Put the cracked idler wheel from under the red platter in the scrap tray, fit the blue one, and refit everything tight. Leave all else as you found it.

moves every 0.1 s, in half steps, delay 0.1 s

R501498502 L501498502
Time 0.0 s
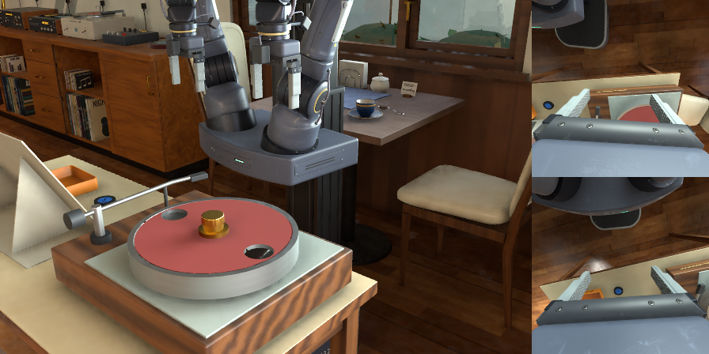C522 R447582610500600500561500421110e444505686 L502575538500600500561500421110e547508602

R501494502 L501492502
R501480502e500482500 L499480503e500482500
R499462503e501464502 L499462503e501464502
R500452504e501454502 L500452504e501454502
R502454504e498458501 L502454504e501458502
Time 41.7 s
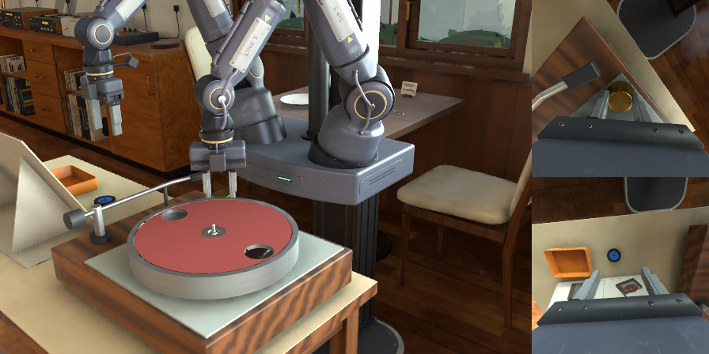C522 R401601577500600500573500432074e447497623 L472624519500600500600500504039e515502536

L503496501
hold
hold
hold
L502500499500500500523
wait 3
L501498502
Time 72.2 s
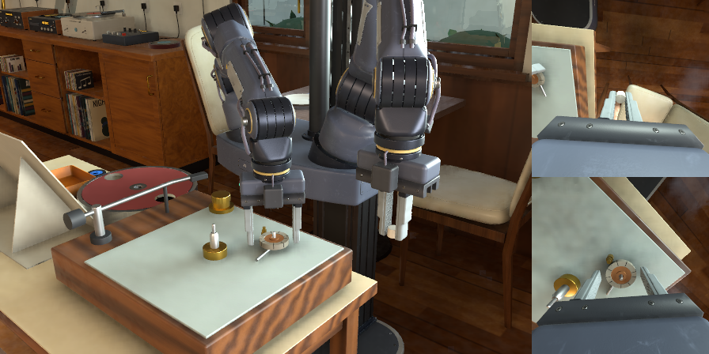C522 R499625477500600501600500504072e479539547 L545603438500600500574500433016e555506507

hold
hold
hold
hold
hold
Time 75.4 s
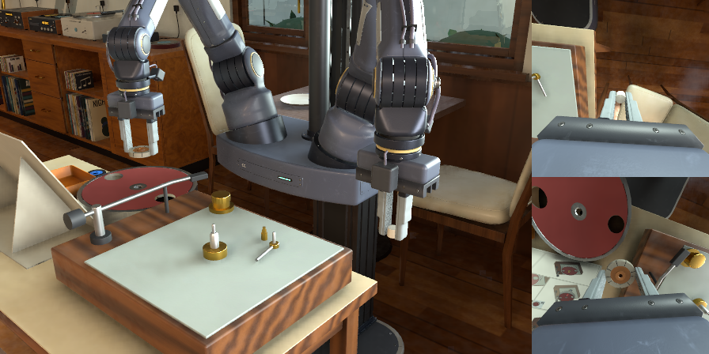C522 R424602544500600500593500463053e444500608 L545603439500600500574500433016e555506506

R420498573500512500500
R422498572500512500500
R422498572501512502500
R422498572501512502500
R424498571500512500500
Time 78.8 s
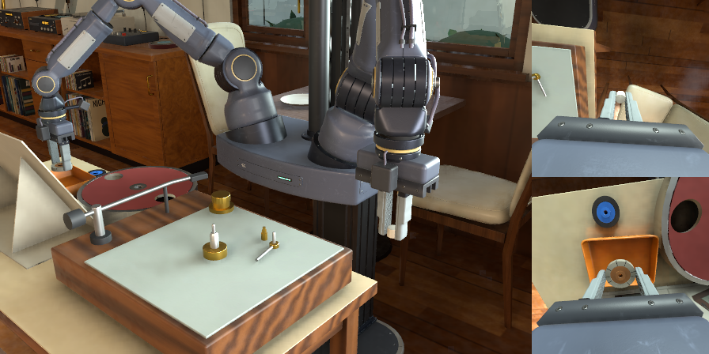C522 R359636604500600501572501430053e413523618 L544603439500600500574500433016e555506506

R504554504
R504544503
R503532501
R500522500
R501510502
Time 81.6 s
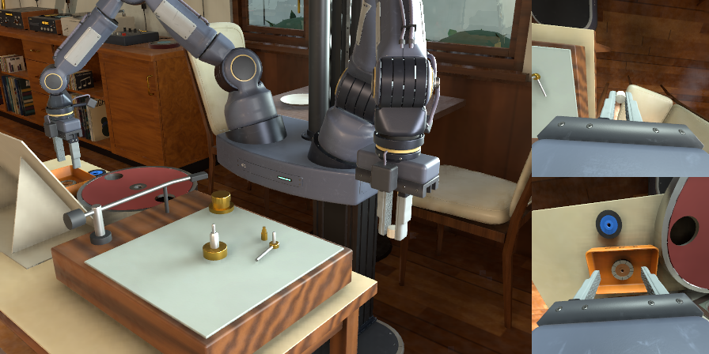C522 R365631612500600500572500431074e419516624 L544603439500600500574500433016e555506506

R548500574
R539516561
R525524541500498500500
R512526521
R506522508
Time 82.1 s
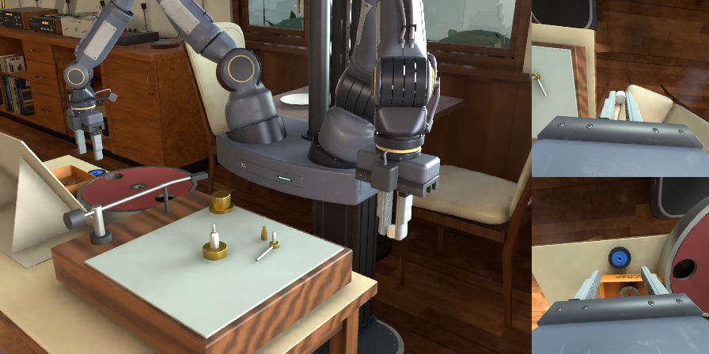C522 R373634625500600500574500433074e421514631 L544603439500600500574500433016e555506506

R503516501
R503508501
R501502502
hold
hold
R501502502
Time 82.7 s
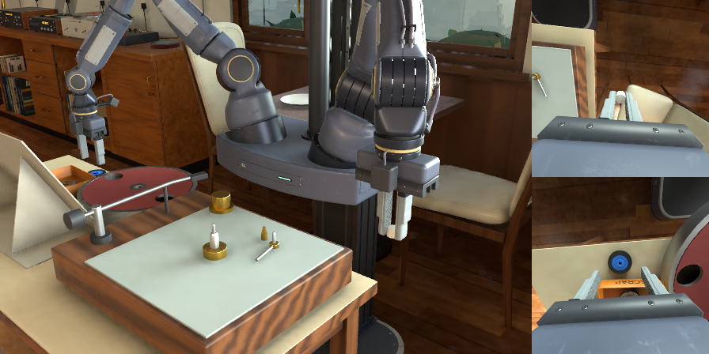C522 R373637625500600500574500433074e420516630 L544603439500600500574500433016e555506506

R502518504
R504534507
R504540507
R503536505
R502528504
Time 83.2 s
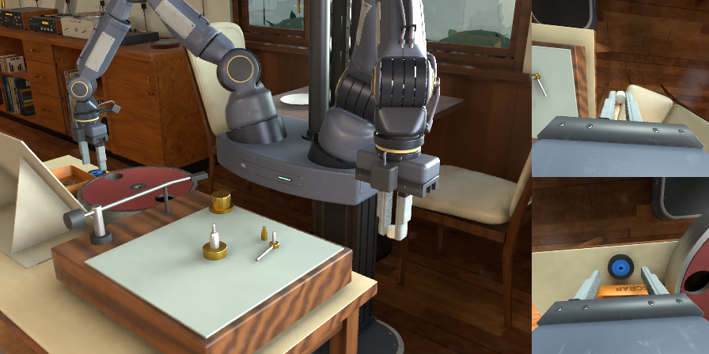C522 R373644626500600500574500433074e416520630 L544603439500600500574500433016e555506506

R503524501
R503514501
hold
hold
R501498502500500500468
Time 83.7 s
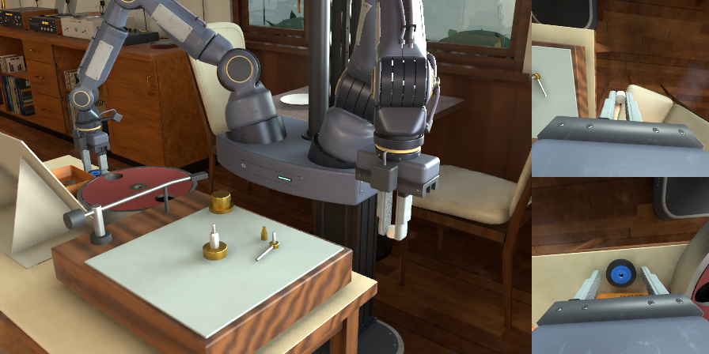C522 R374648626500600500574500433074e414522630 L544603439500600500574500433016e555506506

hold
hold
R502500499
hold
hold
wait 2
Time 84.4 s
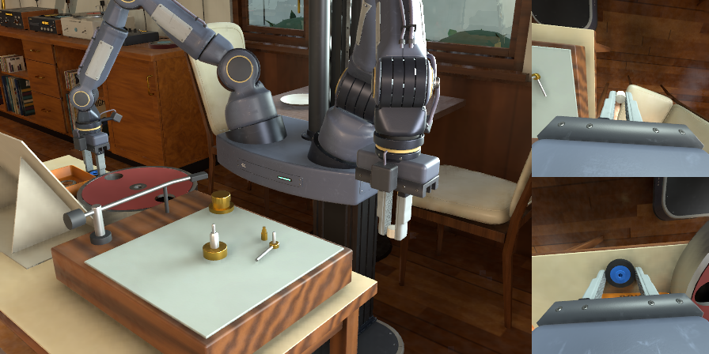C522 R374648626500600500574500433053e414522630 L544603439500600500574500433016e555506506

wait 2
R501488502
R501476502
R501464502
R502458499
R510444493500498500500
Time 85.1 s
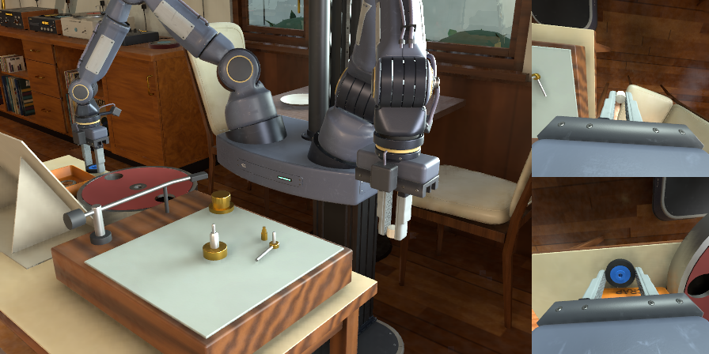C522 R374642626500600500574500433053e418518631 L544603439500600500574500433016e555506506

R517430485500496500500
R524420472500494500500
R532414462500490500500
R537414457499490498500
R540416458499490498500
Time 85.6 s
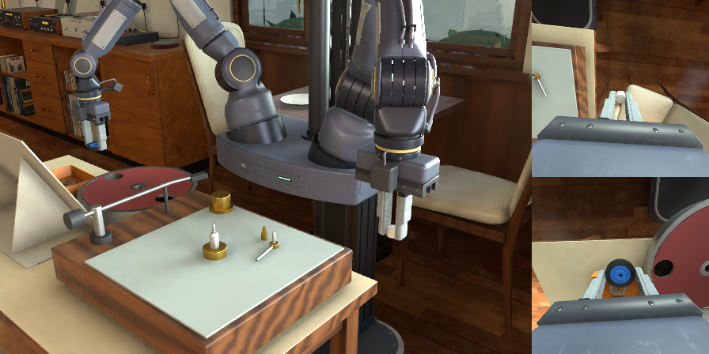C522 R380621618500600500578500438053e433505632 L544603439500600500574500433016e555506506

R540420455502490499500
R543424452500488500500
R547440446499488498500
R553460440499490498500
R560480432500490500500
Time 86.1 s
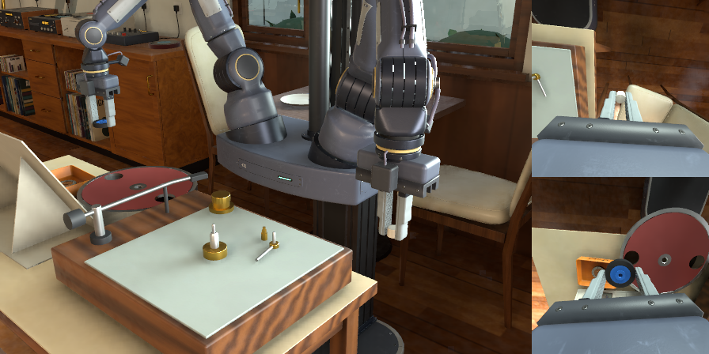C522 R392603604500600500584500446053e447498635 L544603439500600500574500433016e555506506

R566492425500490500500
R567498422499488498500
R568500422499488498500
R569500423500490500500
R569498423500490500500
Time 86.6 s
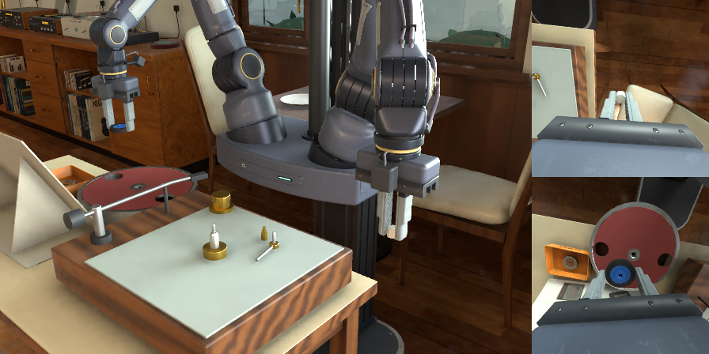C522 R410603583500600501589501454053e448497633 L544603439500600500574500433016e555506506

R567500424499488498500
R567500422497488499500
R567500422497490499500
R568498422500490500500
R567498424500490500500
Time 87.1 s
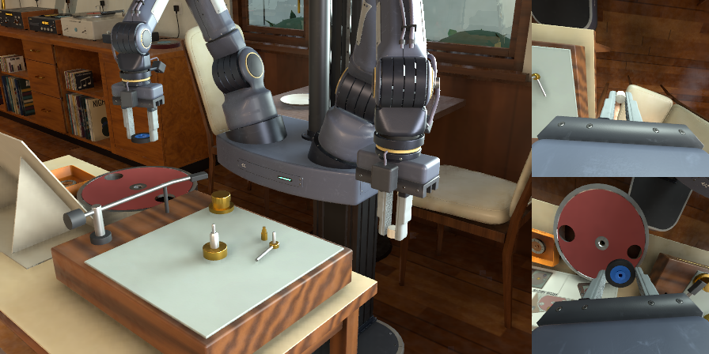C522 R428603562500600501593501464053e446498622 L545603439500600500574500433016e555506506

R563498429499490498500
R540500458
R513500487497498499500
hold
hold
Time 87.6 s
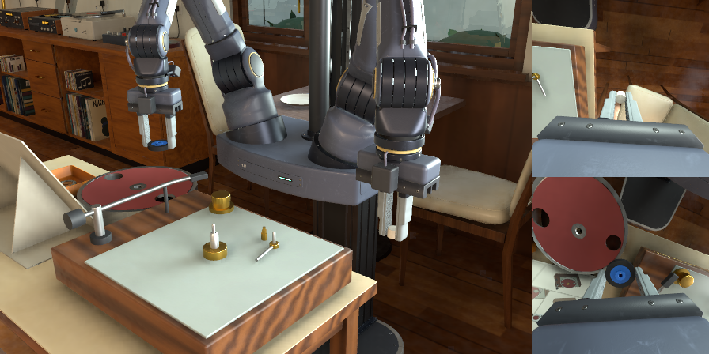C522 R436603552500600500595500468053e445498615 L545603439500600500574500433016e555506506

hold
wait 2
R498500505
hold
hold
R501498502
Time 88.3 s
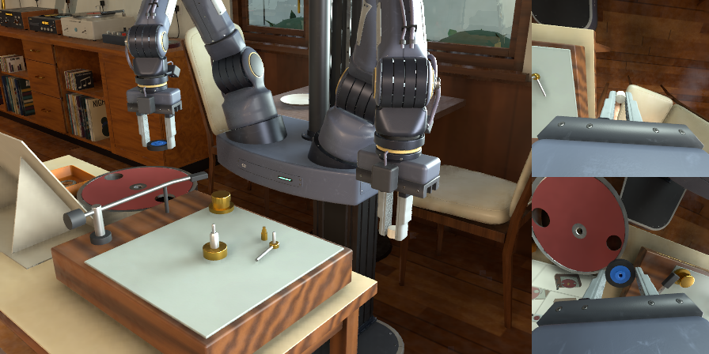C522 R436603552500600500595500468053e445498615 L545603438500600500574500433016e555506506

hold
R516498483500498500500
R542496450500492500500
R560496428501490502500
R568498422500490500500
R567500424500488500500
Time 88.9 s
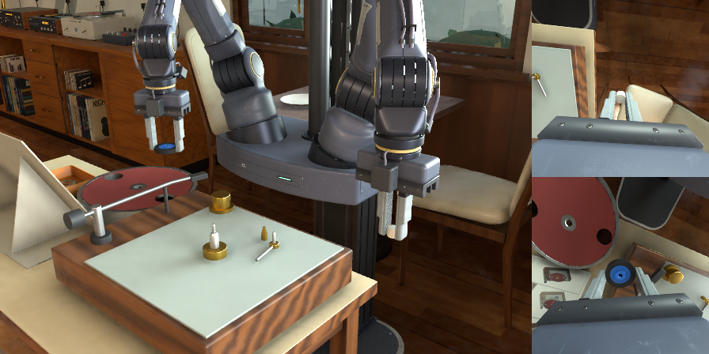C522 R445602540500600501596501473053e446500603 L545603438500600500574500433016e555506506

R567498424497488499500
R567498424497490499500
R566500425499490498500
R567500424500490500500
R567498424498488501500
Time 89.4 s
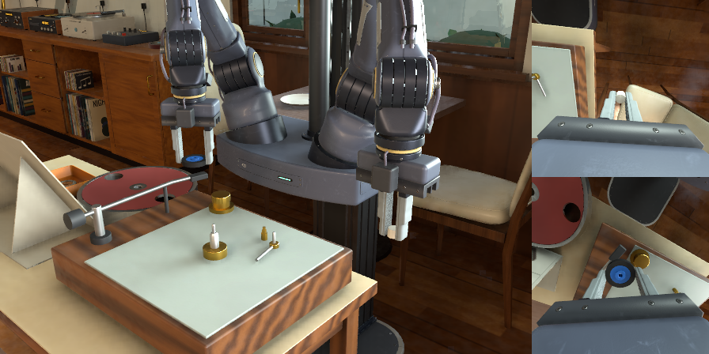C522 R463603519500600501599500483053e452506584 L545603438500600500574500433016e555506506

R566498425498488501500
R567498424500490500500
R566500425499490498500
R566500425497490499500
R566500425498488501500
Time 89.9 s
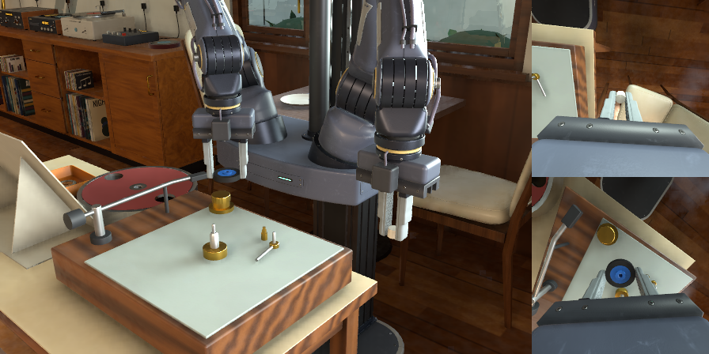C522 R481603498500600501600500493053e462516566 L545603438500600500574500433016e555506506

R566500425498488501500
R562512431497490499500
R555530439497490499500
R540542454500492500500
R524546472500494500500
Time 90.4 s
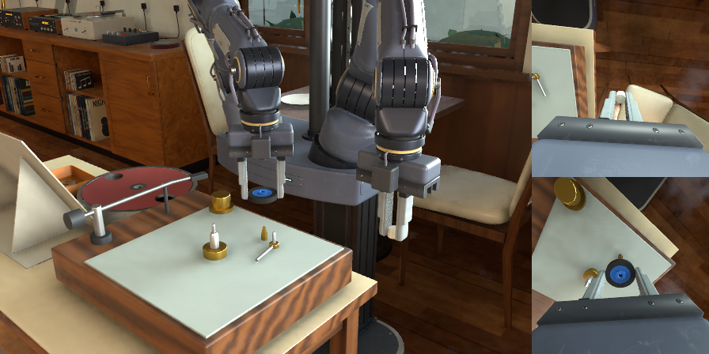C522 R497607479500600501600500503053e475532551 L545603438500600500574500433016e555506507

R512540488
R504530498
R501516502
R499508503
hold
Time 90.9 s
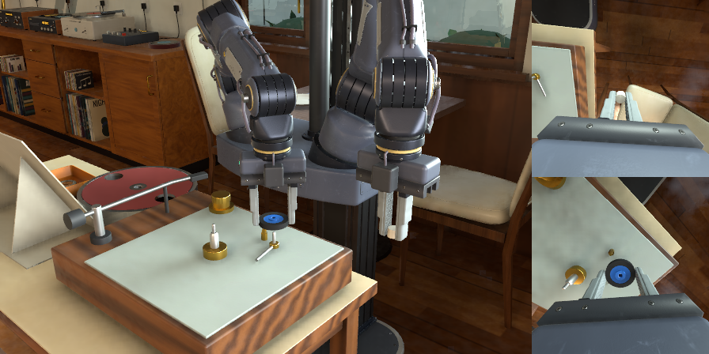C522 R500616476500600501600500505053e477537548 L545603438500600500574500433016e555506507

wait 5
R500496504
hold
hold
hold
R499502503
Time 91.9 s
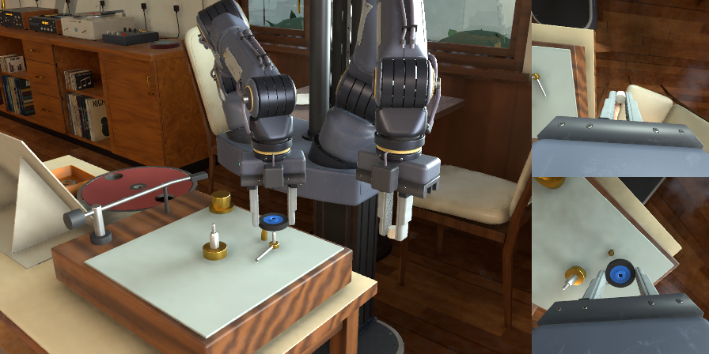C522 R500615476500600501600500504053e477536548 L545603438500600500574500433016e555506506

R499504503
R500506504
R500508504
R499508503
R499508503
